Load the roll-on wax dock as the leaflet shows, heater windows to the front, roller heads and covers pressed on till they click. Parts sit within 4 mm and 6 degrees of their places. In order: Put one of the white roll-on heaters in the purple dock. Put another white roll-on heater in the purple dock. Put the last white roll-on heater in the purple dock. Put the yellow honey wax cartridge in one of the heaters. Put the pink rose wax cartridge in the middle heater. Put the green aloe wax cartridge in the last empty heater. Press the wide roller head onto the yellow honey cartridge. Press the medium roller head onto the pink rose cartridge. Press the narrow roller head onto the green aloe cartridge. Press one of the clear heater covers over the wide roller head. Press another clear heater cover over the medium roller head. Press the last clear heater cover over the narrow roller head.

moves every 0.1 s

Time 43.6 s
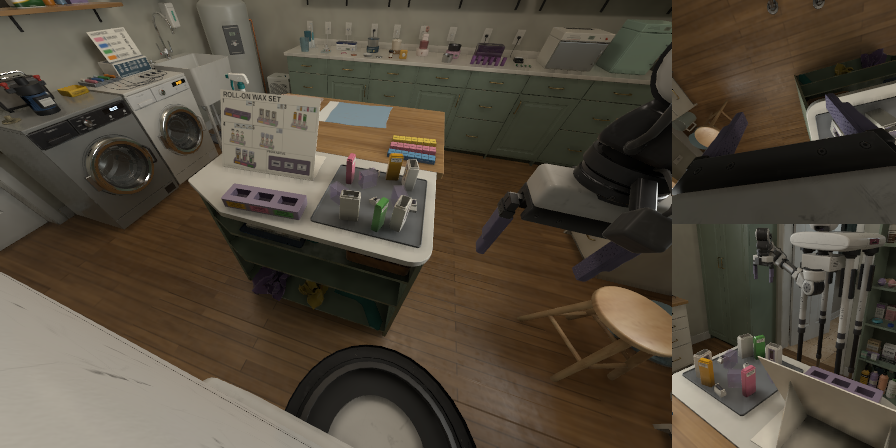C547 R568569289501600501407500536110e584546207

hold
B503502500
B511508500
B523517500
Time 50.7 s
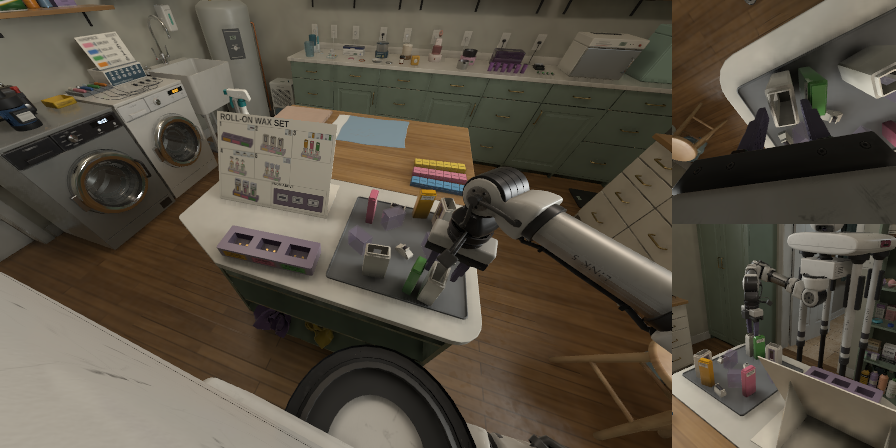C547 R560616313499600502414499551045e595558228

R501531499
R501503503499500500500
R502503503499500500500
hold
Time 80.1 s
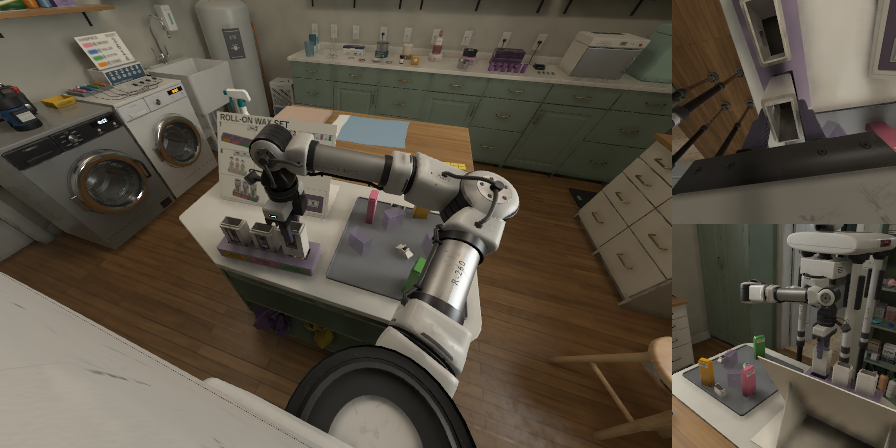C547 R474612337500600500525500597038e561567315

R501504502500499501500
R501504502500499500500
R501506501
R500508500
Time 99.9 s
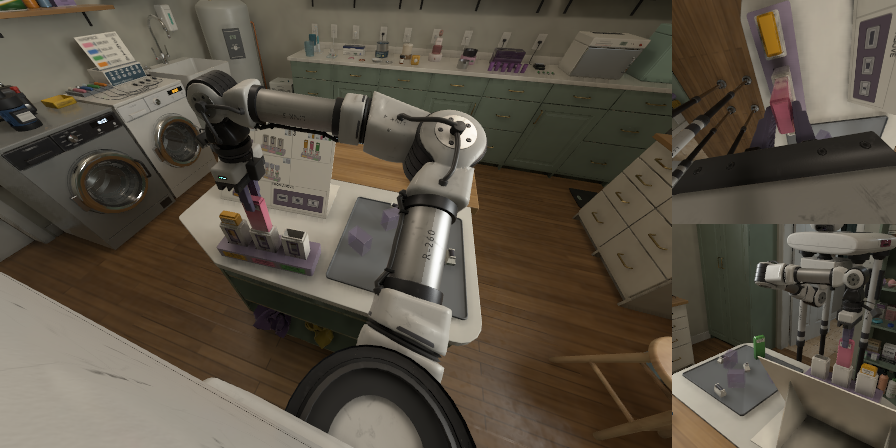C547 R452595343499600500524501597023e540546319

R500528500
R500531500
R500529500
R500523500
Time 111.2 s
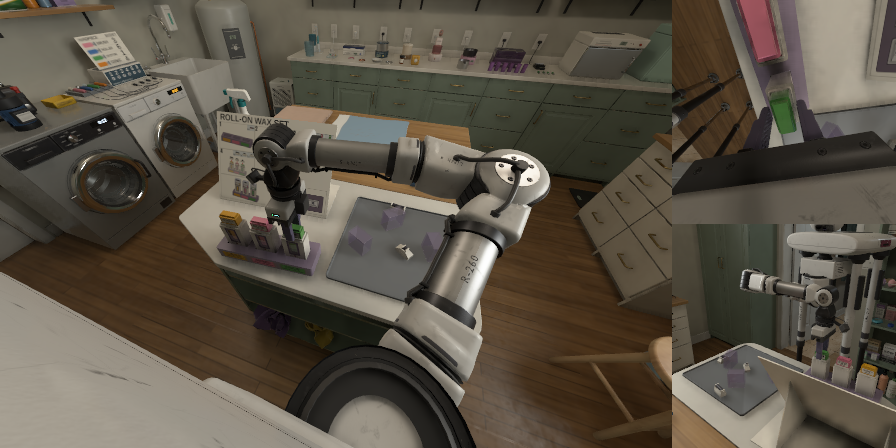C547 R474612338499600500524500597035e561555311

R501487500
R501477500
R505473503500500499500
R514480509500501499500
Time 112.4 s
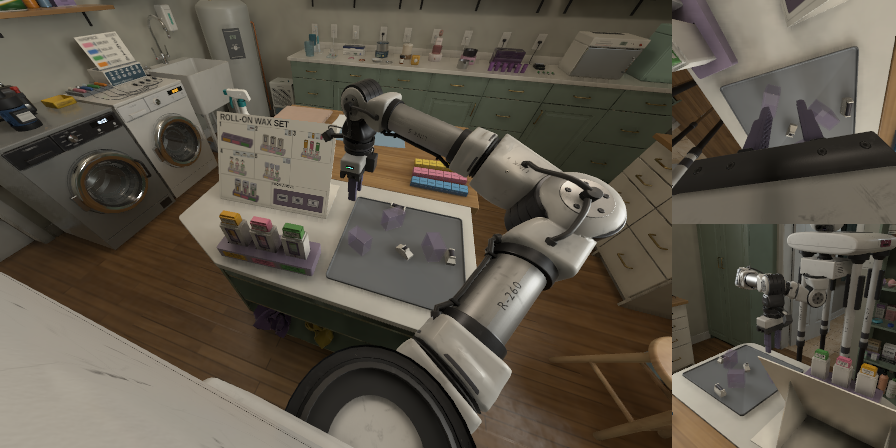C547 R516601365500600499537501593035e575556298

R556503535501505500500
R556509534501505499500
R555519535500505499500
R554530535500505499500
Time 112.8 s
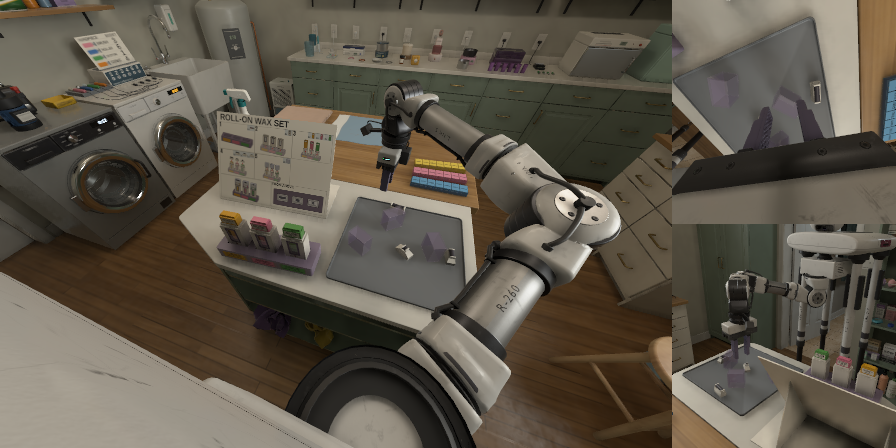C547 R540607380499600499544501590035e577560297

R549538532501504499500
R539539525501503499500
R526533517501502499500
R512521509
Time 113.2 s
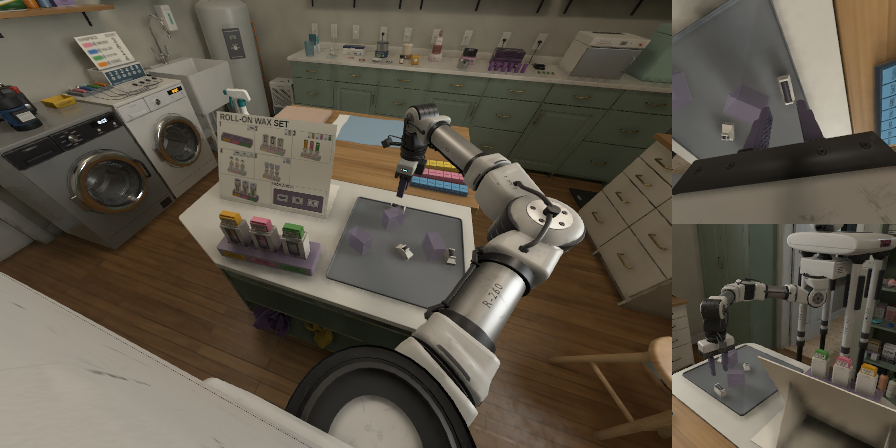C547 R554622389500600500548501588035e576568301

R503511503
hold
hold
hold
R499504501
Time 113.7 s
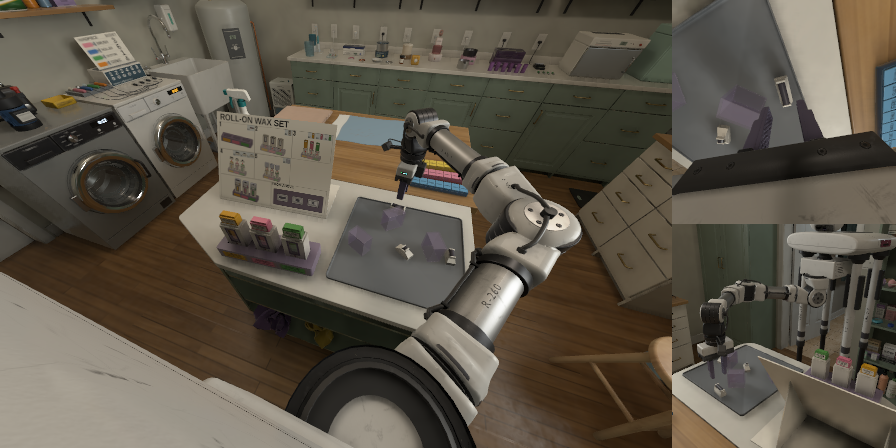C547 R554623389500600500548500588035e576569301

R498510502500499500500
R498520502
R499527501500499500500
R499531500
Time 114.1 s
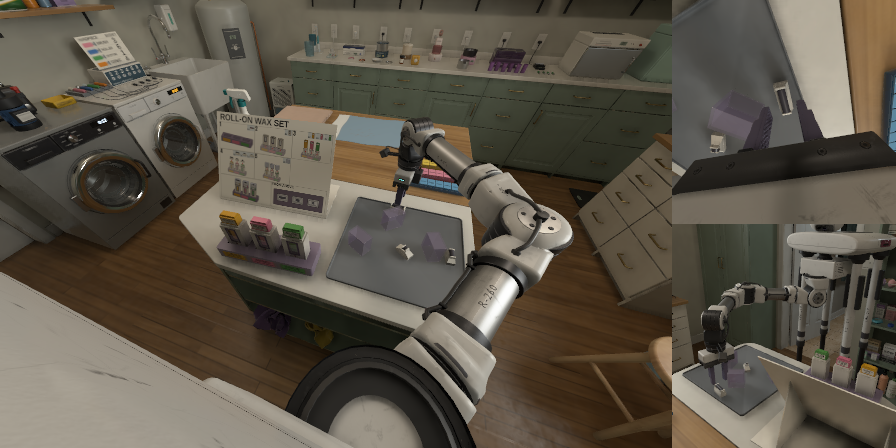C547 R554631390500600500547500589035e576573302

R500530500
R500523500
R500514500
R500506500
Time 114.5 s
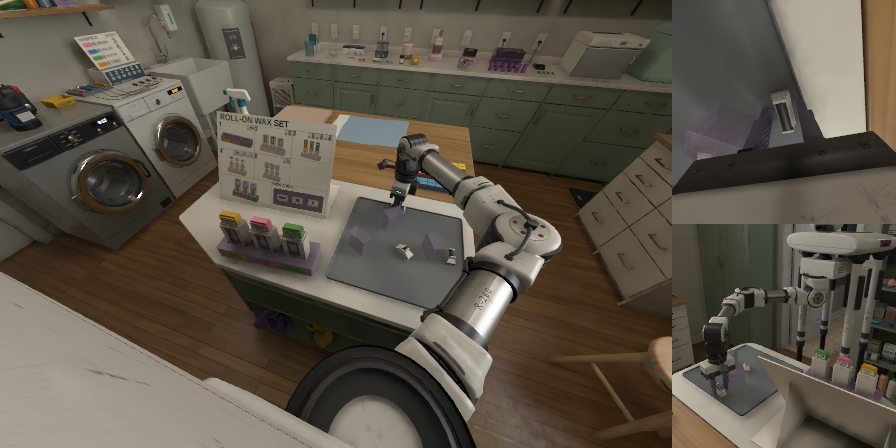C547 R553640390500600500546500589035e576578302

hold
hold
hold
R500500500500500500477
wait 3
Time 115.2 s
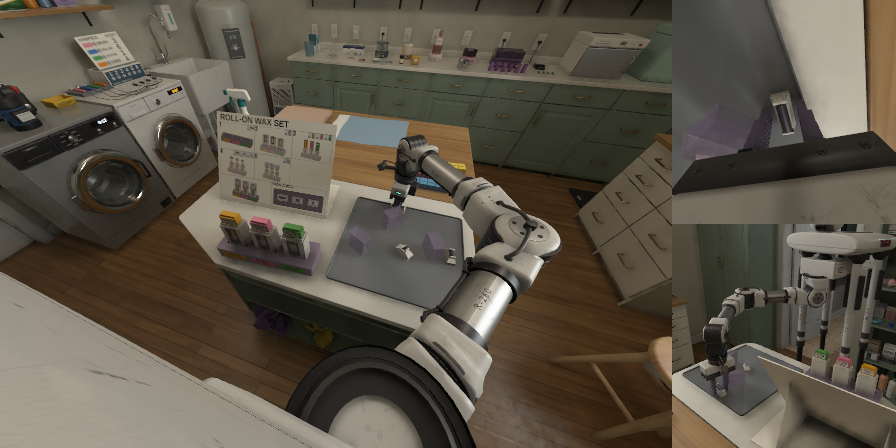C547 R554641390500600500546500589035e576578302

hold
hold
R500497500
R500493500
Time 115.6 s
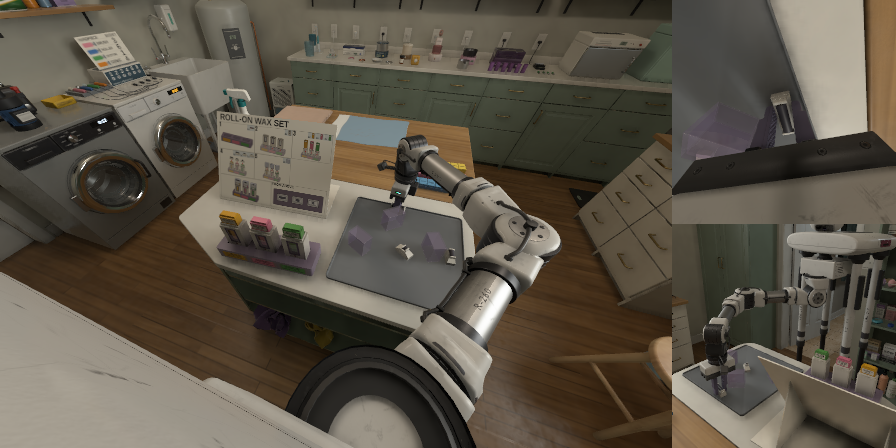C547 R554641390500600500546500589023e576578302

R500483500
R499468500
R491454499
R479447497500499500500
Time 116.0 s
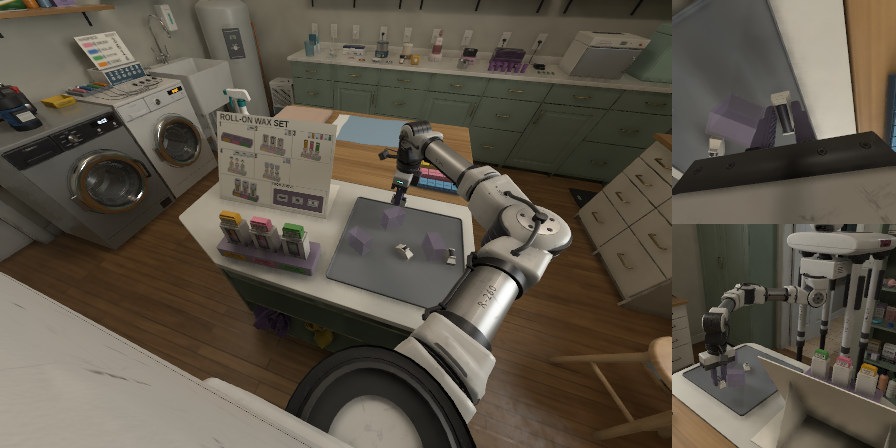C547 R553631390500600500546500589023e575571302

R463445495500498500500
R448445492500497500500
R438452490499497501500
R435463488499497501500
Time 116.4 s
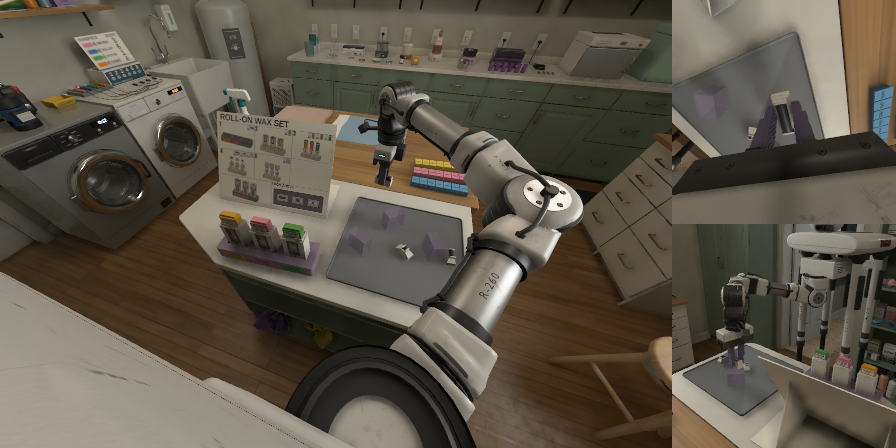C547 R533606386500600501543499590023e570560305

R435478487500497500500e481489514
R436490485500497500500
R436498484500497501500
R437500483500497501500
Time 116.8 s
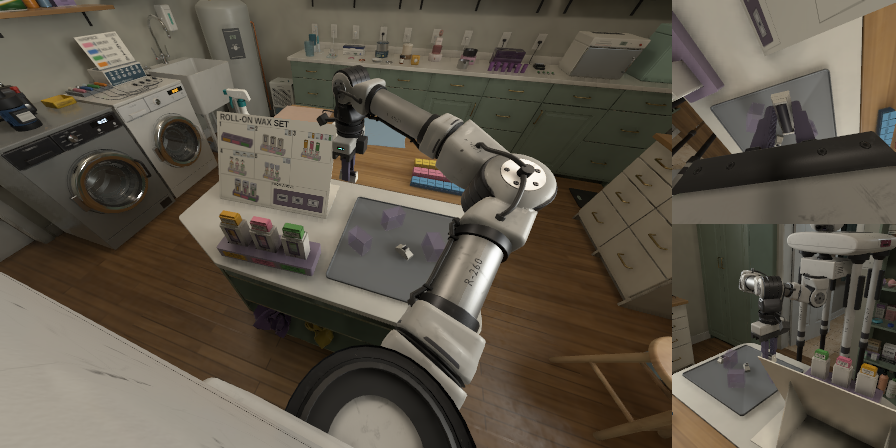C547 R509600381500600501540499592023e562556310

R437500482500496500500
R437500481500496500500
R438501480500497500500
R439501478499497501500
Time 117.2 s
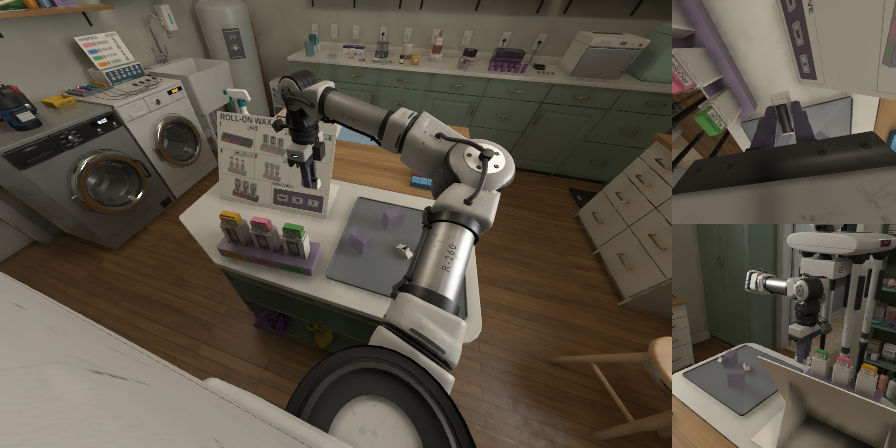C547 R479600372501600501534499594023e551554317

R439500476499497501500
R439500475500497500500
R439500474501497500500
R440500473500497501500
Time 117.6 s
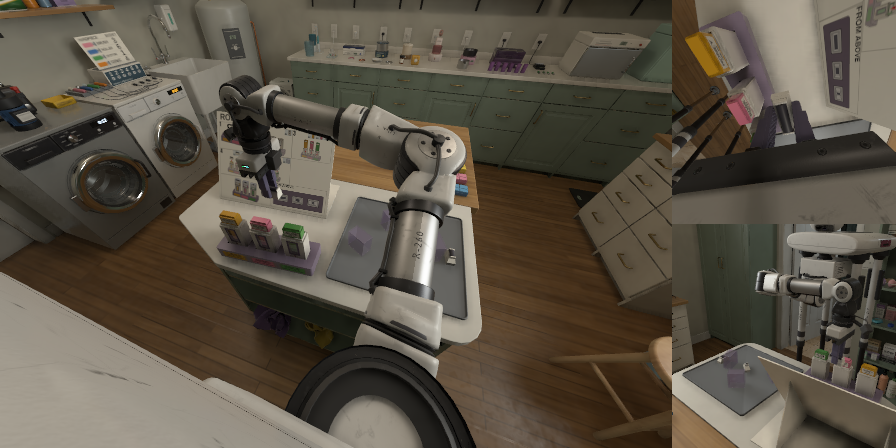C547 R454600361501600501530499595023e535552324

R443500473500497501500
R448500475500497500500
R459500479500497500500
R475500487
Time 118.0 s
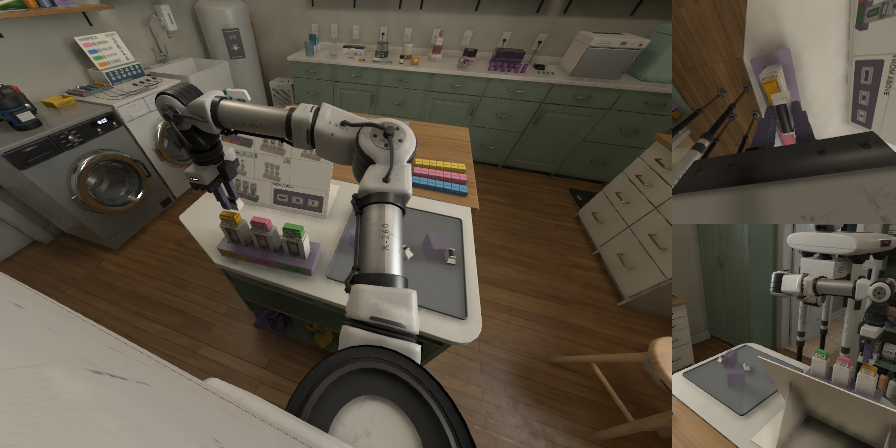C547 R434600351501600500526500596023e519551327

R489502494
R497505499
R500506500
hold
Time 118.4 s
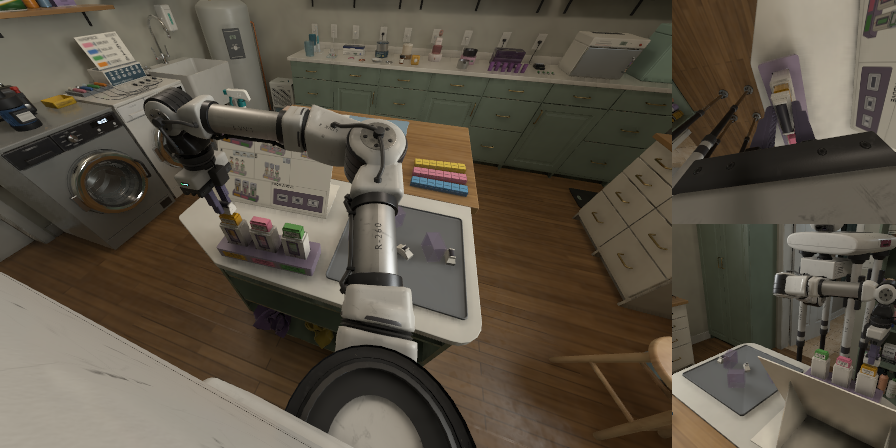C547 R429601349500600500525500597023e517552327

R500501500
hold
hold
R502503500500499500500
R503506500500498500500
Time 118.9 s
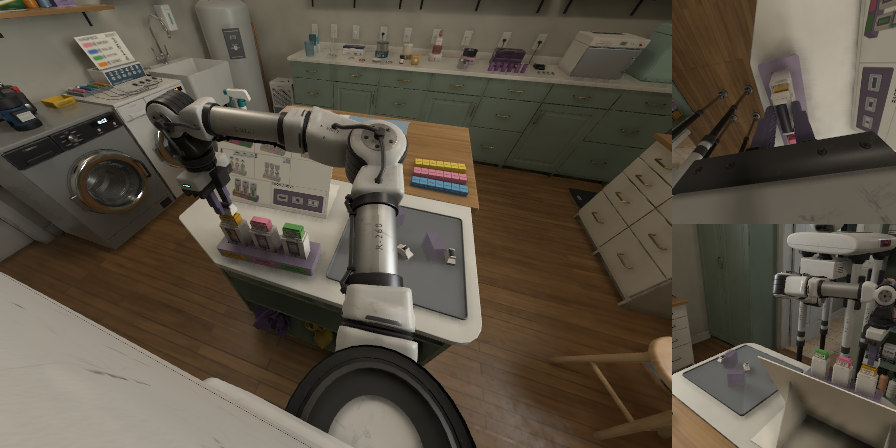C547 R430603349500600500525500597023e517552328

R502508500
R500507500
R500508500
R500510500
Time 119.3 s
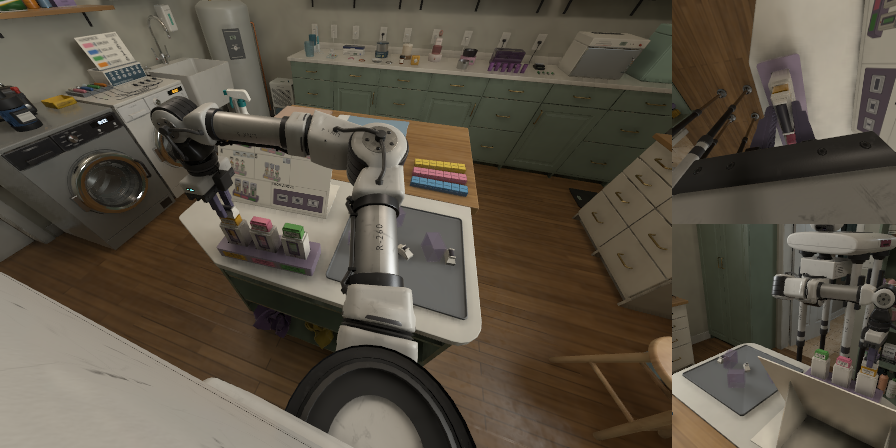C547 R430605349500600500524500597023e518553328

R500512500
R500514501499500499500
R500514501
hold
R500507500
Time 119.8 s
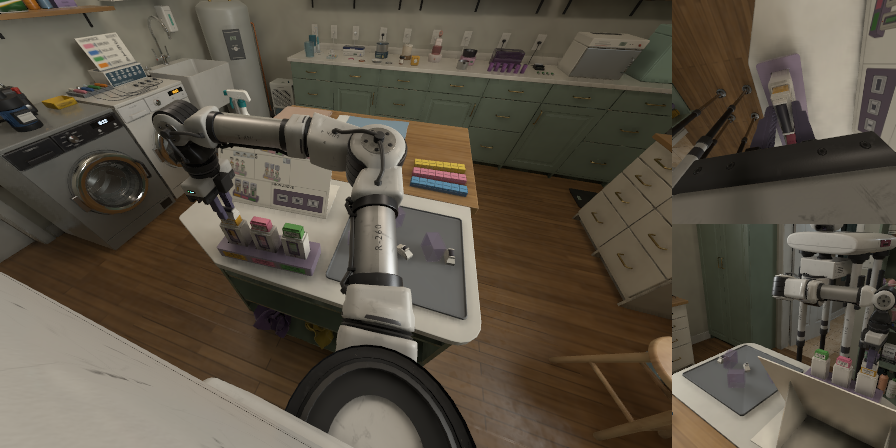C547 R430606349500600500524499597023e517554329

R500502500
R500501500
hold
hold
R500501500500500500510
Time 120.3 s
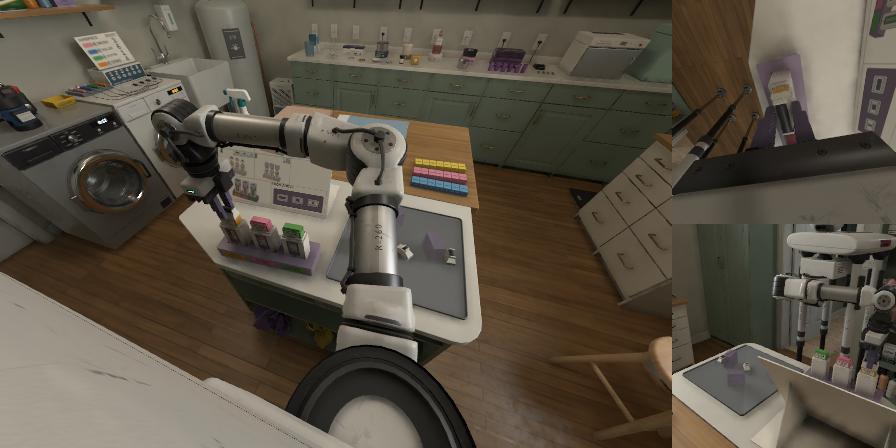C547 R430606349501600500524500597023e518554328

R500501500500500500508
hold
hold
hold
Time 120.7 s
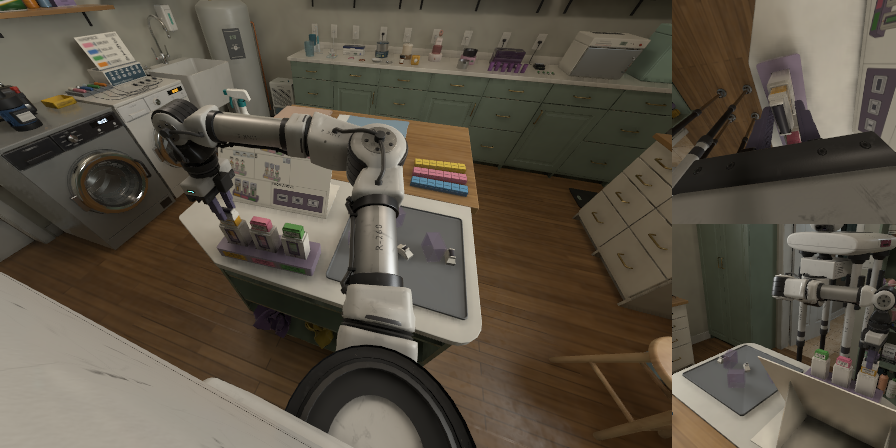C547 R430606348500600500524500597031e518554328

hold
R500498500
R500492500
R503484500
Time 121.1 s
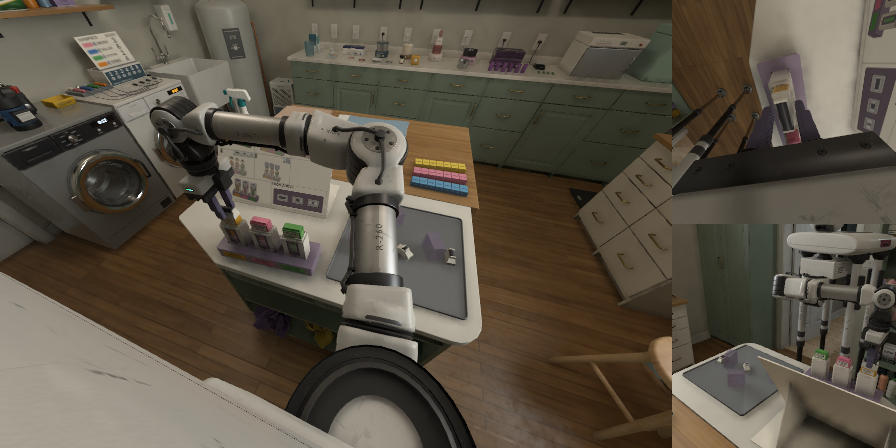C547 R430604348501600500524500597031e518553328

R506474499500502500500
R518474496500505501500
R535483493500510501500
R550493490500515500500
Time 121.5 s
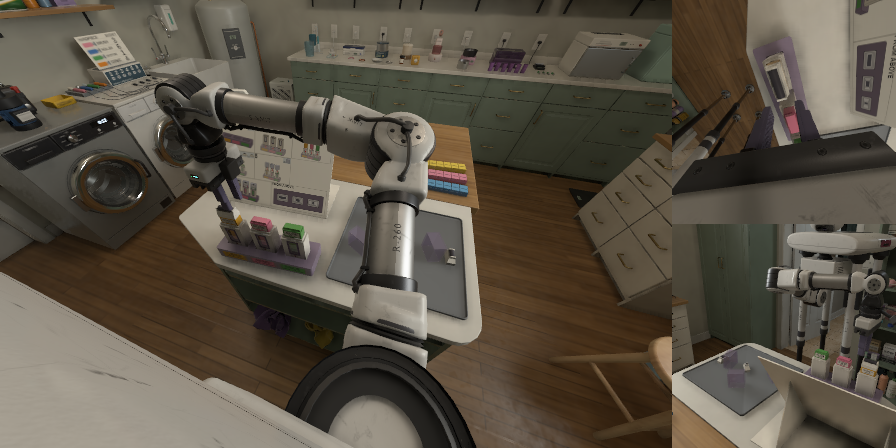C547 R441595347500600500534500594031e526548325

R559497489500517500500
R563499488499518500500e559499477
R564500489499519500500e558501473
R564501491499519500500e555501468
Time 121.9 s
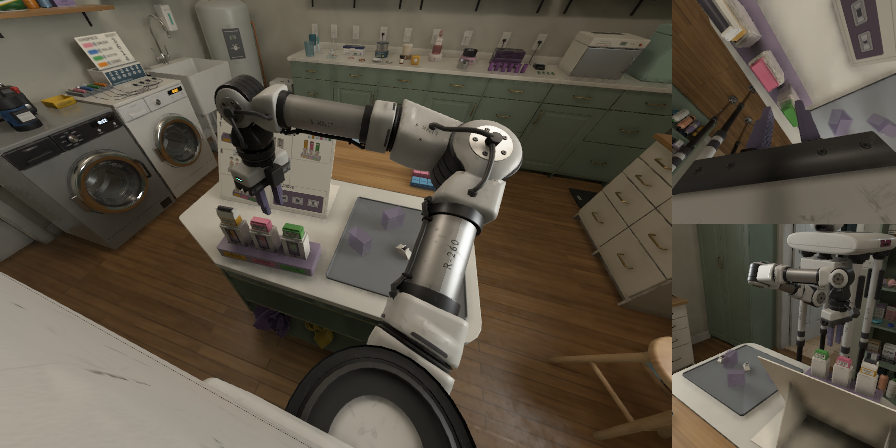C547 R467595342499600501557500582031e550547315

R565501491499519499500e553501463
R565501492499519499500
R565500493500519500500
R565500494500518500500
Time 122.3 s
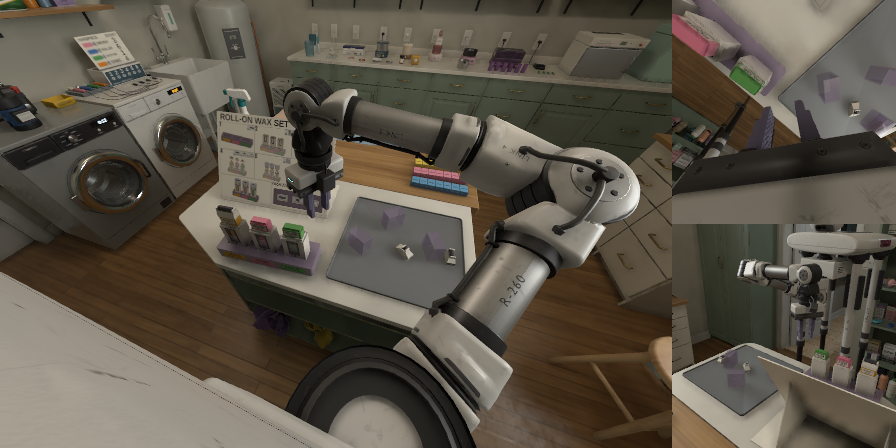C547 R494595339499600501578500563031e571548298

R565500494499518500500
R564501495499519500500
R564501496499519499500
R564500498500518499500
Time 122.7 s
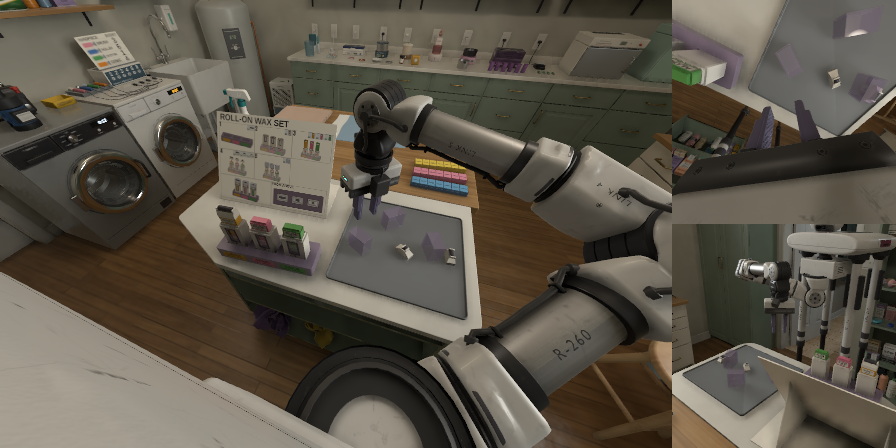C547 R521595338500600500592500540031e585550278

R565500499500518499500e519509460
R565502499500519500500
R565505500500519500500
R565514501500518499500
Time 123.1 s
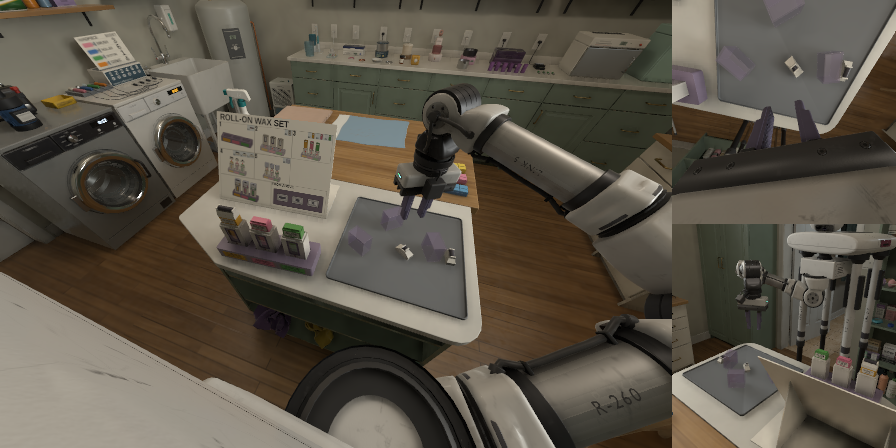C547 R548597338499600501599501514031e592554262

R565526502500518499500
R564536503500518499500
R564542504500518499500
R556543504500516499500
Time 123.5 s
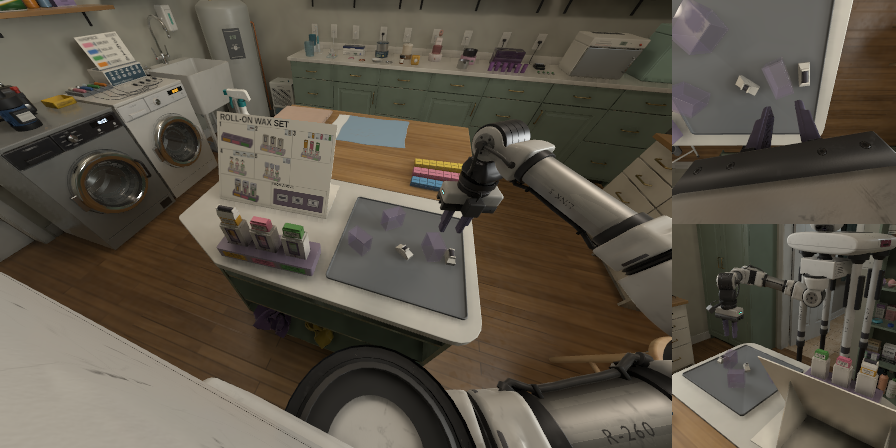C547 R575612339499600500599501487031e596562252

R543540503500513499500
R527531503500508499500
R513519502
R503509501
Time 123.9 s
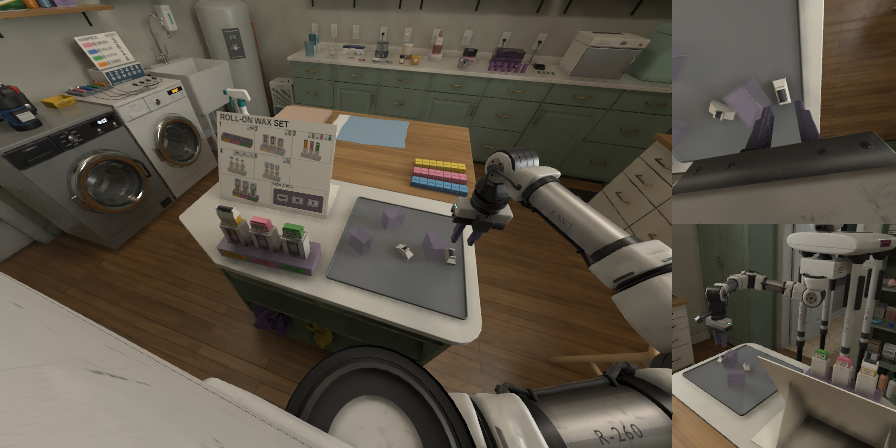C547 R585623340500600500597500477031e597568250

hold
hold
hold
R500504502
R499510503500499500500
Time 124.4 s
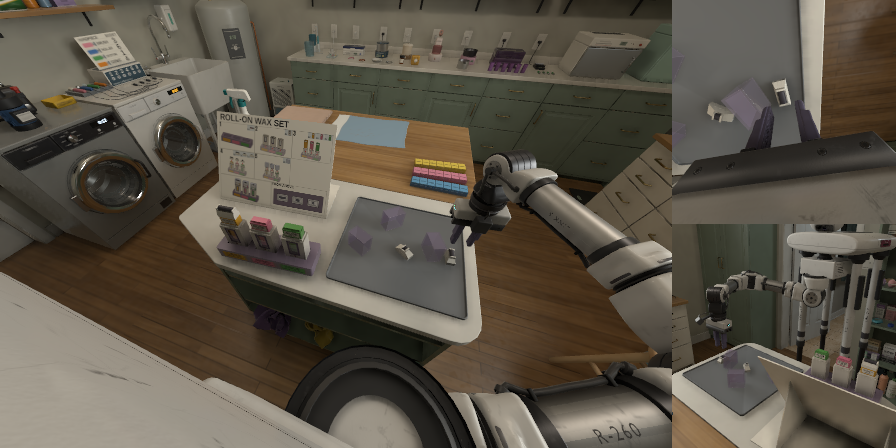C547 R585624341500600500597500478031e597568251

R499520502
R499527501
R500531501
R500530501
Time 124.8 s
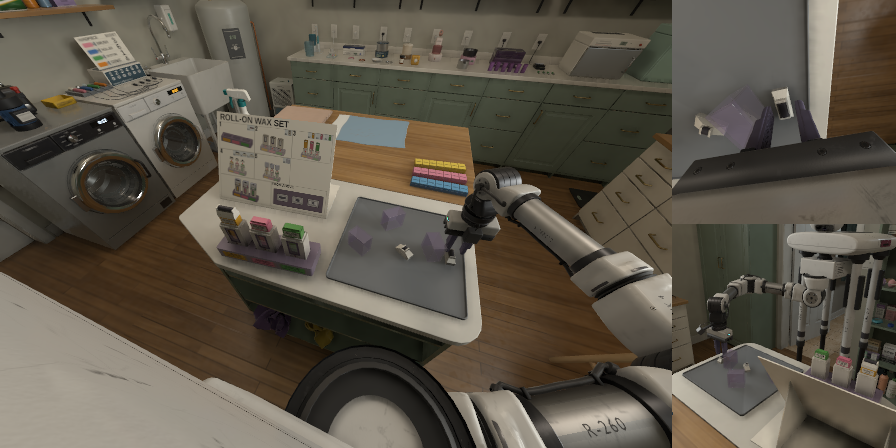C547 R585636341500600500598500478031e598573251

R500524500
R500515499
R500507500
hold
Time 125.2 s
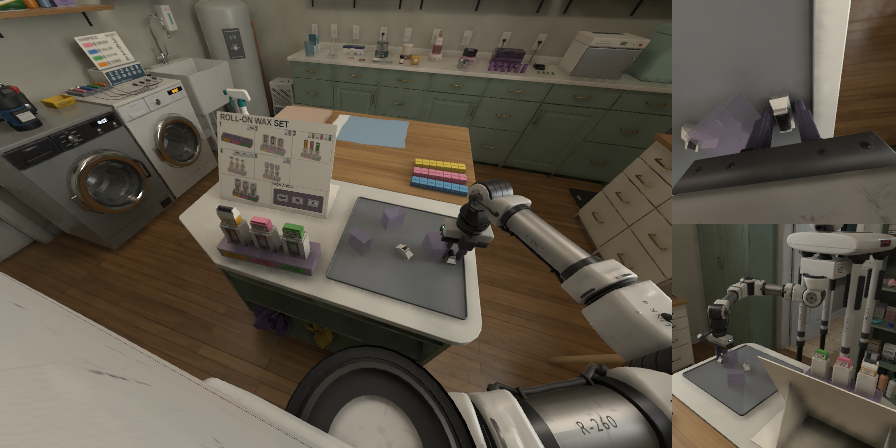C547 R585641341500600500598500478031e598577251

hold
hold
R500499500500500500481
hold
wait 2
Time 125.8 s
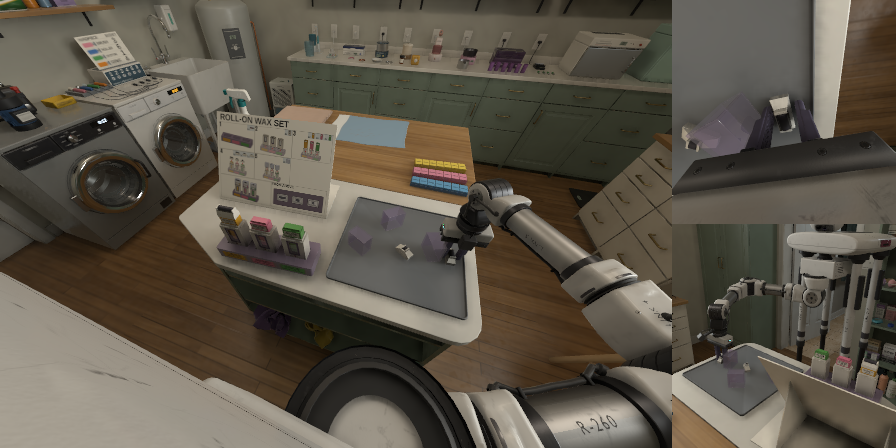C547 R585641341500600500598500478027e598577251

hold
hold
R500498500
R500494500
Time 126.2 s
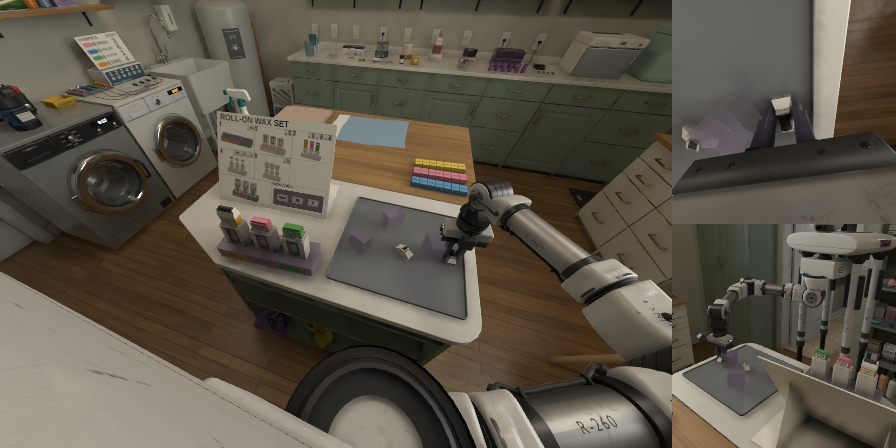C547 R585641341500600500598500478023e598577251

R500483500e500495498
R500467500e499486500
R499454500e498478501
R498446500e497474501
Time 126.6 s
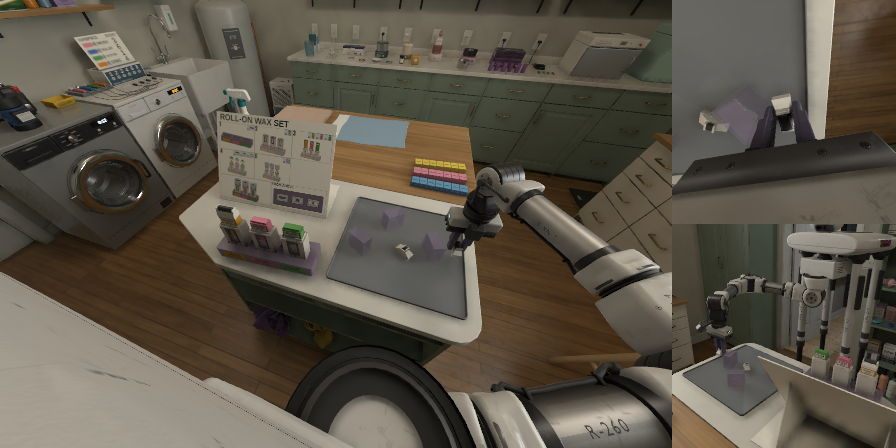C547 R585628341500600500598500478023e597571251

R490444501500497500500
R478445502500492500500
R462452502500487500500
R447465502499483500500
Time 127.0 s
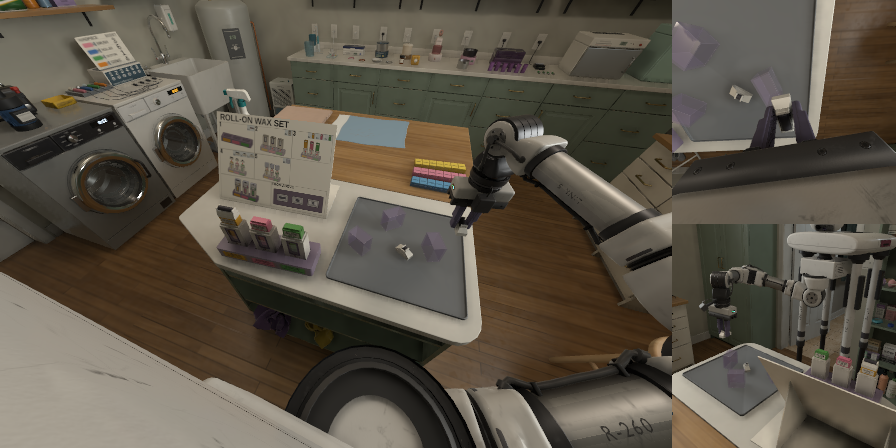C547 R576606341501600501599500489023e595560253

R437479502499480501500
R433491502499478501500
R433498502500478501500
R433500502500478501500
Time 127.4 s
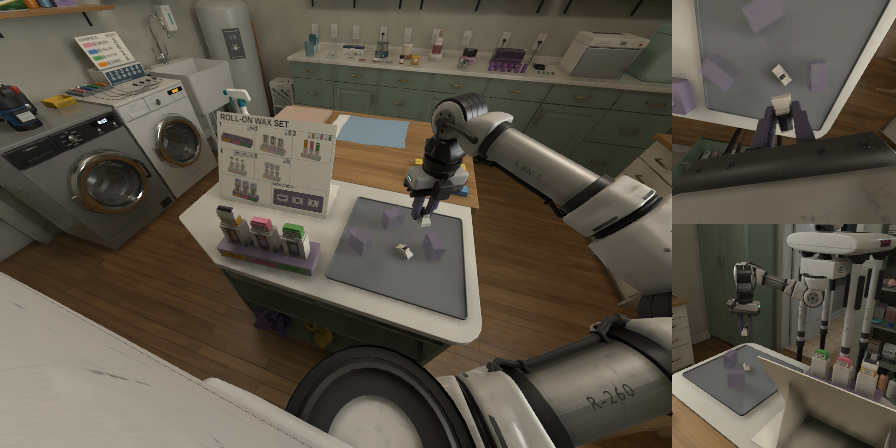C547 R549600342501600500598499520023e592556264

R433501502500479500500
R433501502500479500500
R433500502500478501500
R434500502500478501500
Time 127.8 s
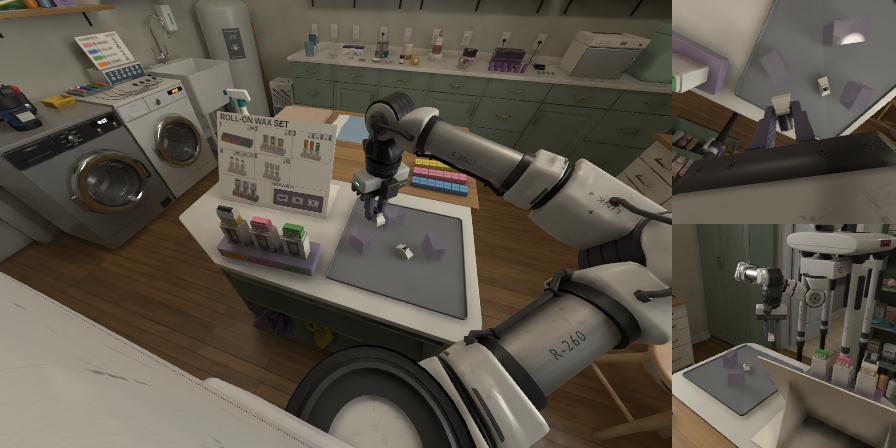C547 R521600342501600500587499549023e585554280

R433500502500478501500e472500547
R433500502500478500500
R433500502500478500500
R434500502500479501500
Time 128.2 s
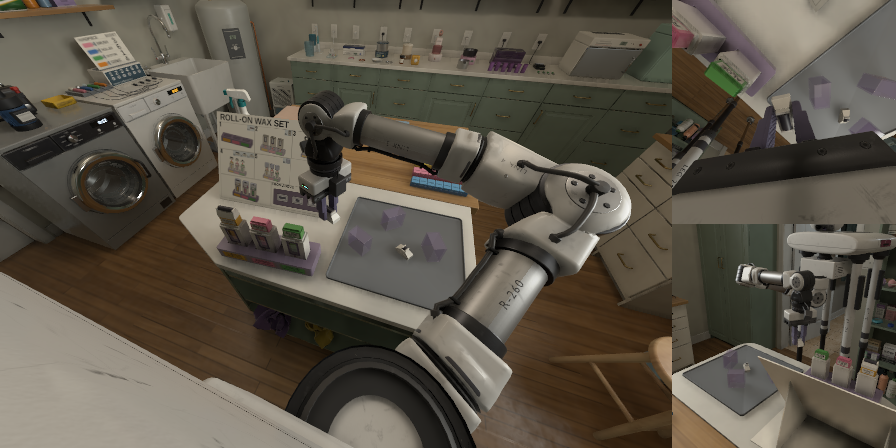C547 R492600343501600500567499575023e571552300

R434500502500479501500
R434500502500478500500
R436500501501479500500
R441500501501481501500
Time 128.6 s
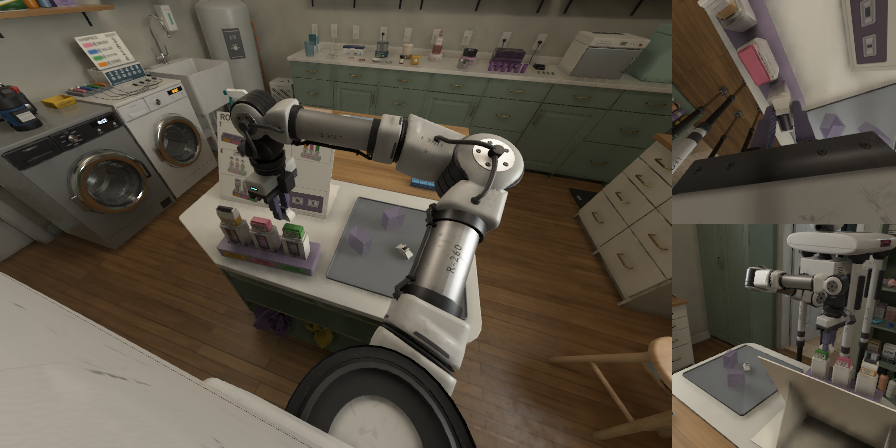C547 R465601343501600500540500592023e550551317

R454500501500485501500
R472501501500491501500
R487503501500496500500
R496506501
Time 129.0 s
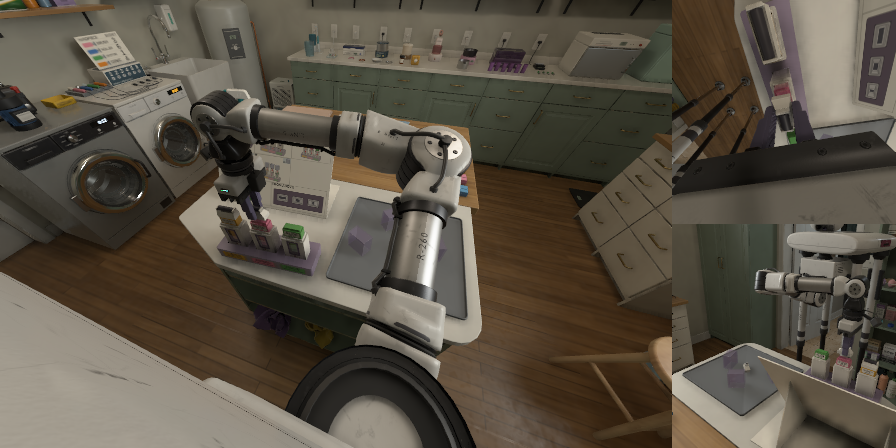C547 R451601343500600500526500597023e539552322

R499506500
hold
hold
hold
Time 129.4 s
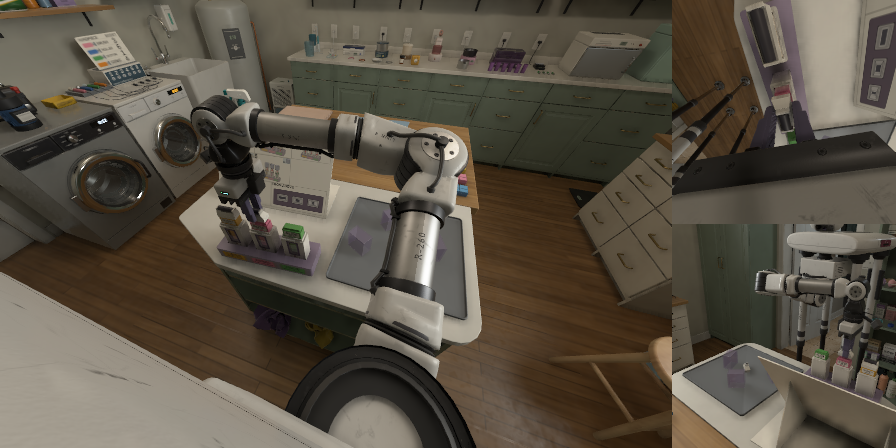C547 R451603343501600500526500597023e538553323

R501503501500498501500
R502506502500497501500
R502507501500498500500
R500507500
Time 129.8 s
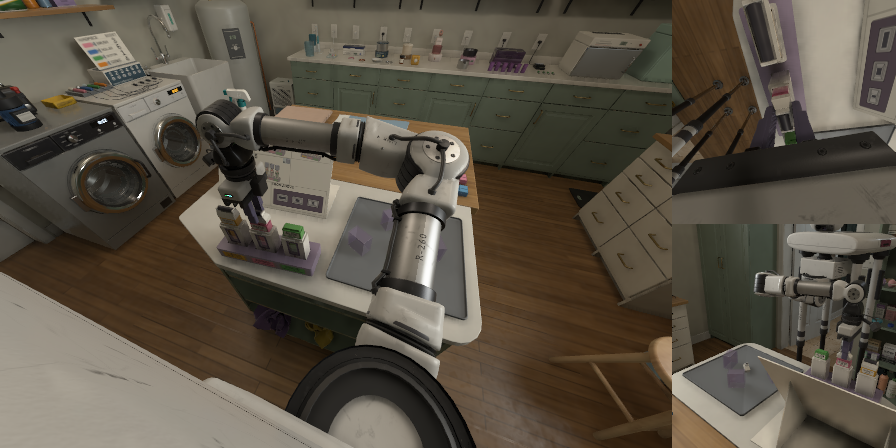C547 R451605344500600500523500597023e539554323

R499508499
R500510500
R500512501
R500514501
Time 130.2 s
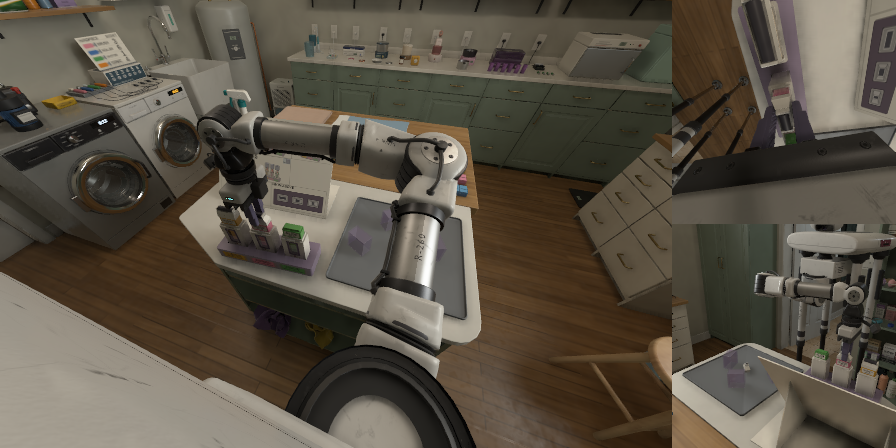C547 R451606344500600500523500597023e539555324

R500513501
hold
R500507501
R500502500
R500501500
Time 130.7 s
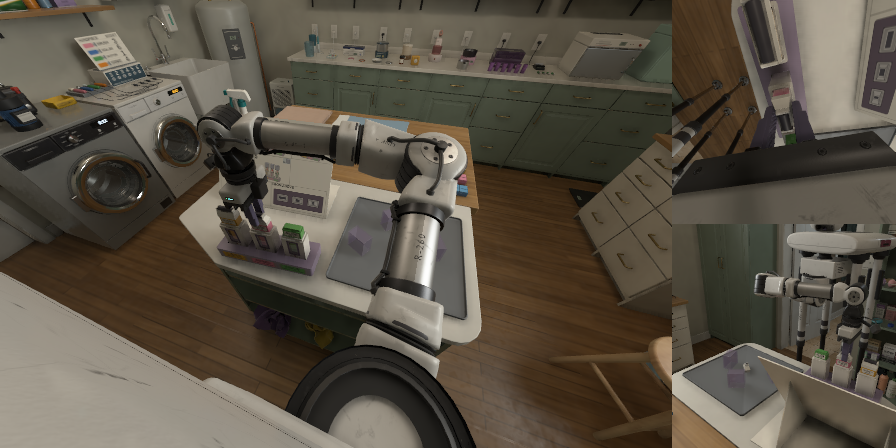C547 R451606344500600500523500597023e539555323

hold
hold
R500501500500500500512
hold
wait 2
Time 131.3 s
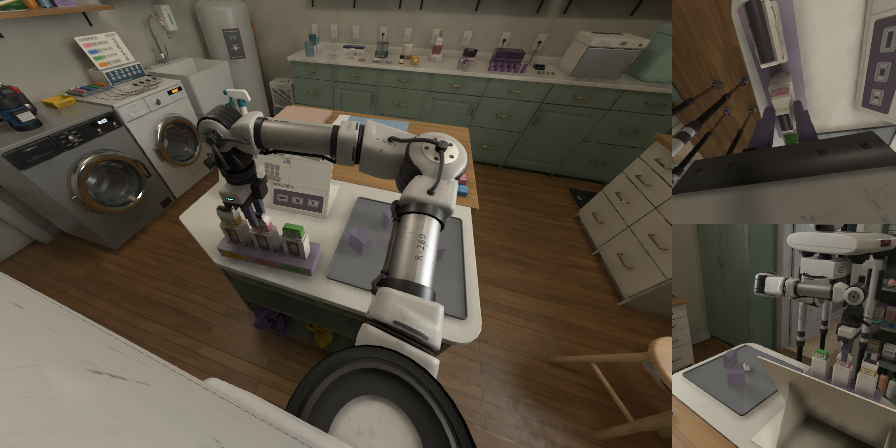C547 R451607344500600500523500597034e539555323

hold
hold
R500497500
R500492500
R502484500
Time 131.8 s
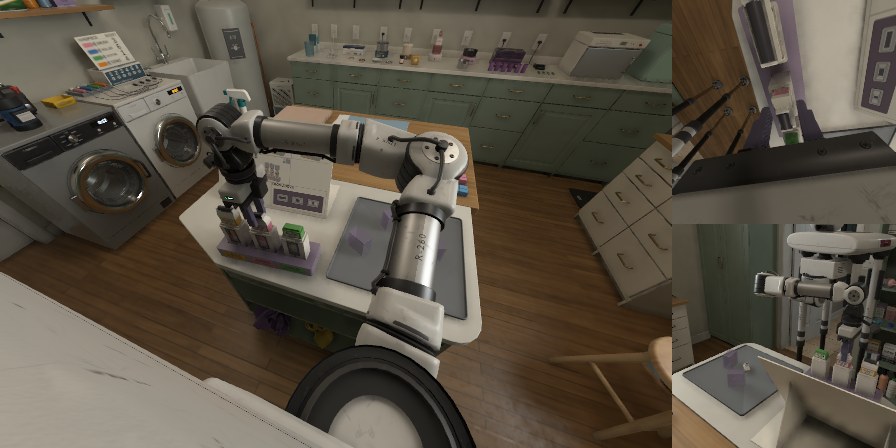C547 R451605344500600500523500597035e539554323

R506474499500501500500
R518474496500504500500
R536483492500507500500
R551493491500510500500e545501477
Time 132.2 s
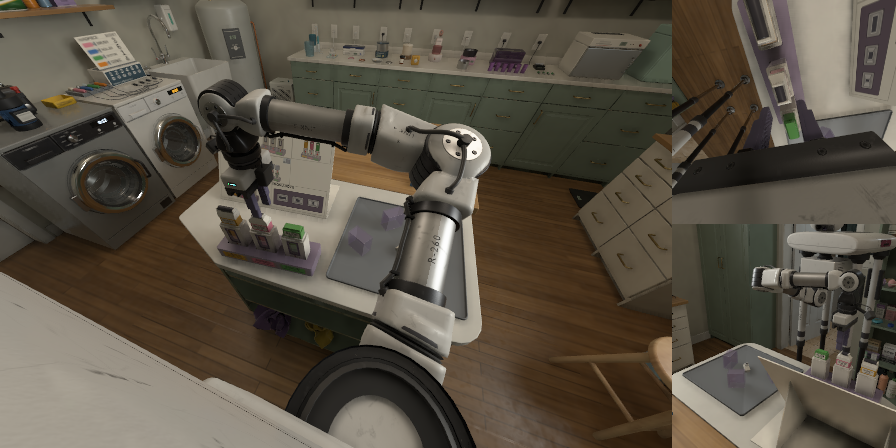C547 R459596342500600500528500596035e546550318

R559498491500512500500
R563500491499513500500
R564500493499513500500
R565500496500513500500
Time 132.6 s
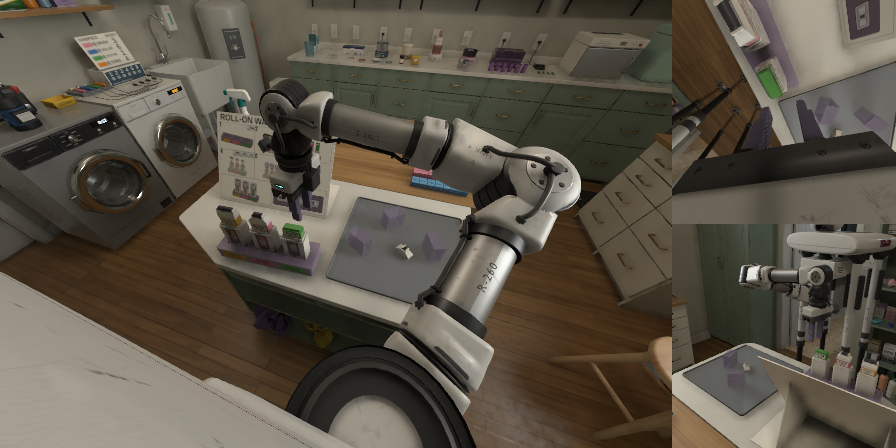C547 R485595339500600501545500589035e567552304

R565500498500513500500
R564502500499513500500
R564505502499513499500e531514460
R564513504499513499500e526506457
